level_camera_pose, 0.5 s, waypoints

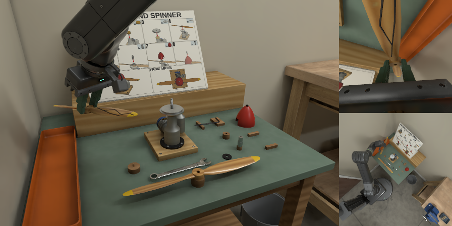R -210 235 558, -38 87 31, -62 1 -79, 26. Base. Camera 396, -1 42 91, 100 1 0
R447559390462587531438501421026 B500500500

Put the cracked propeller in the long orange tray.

R430580375476578559407500462000
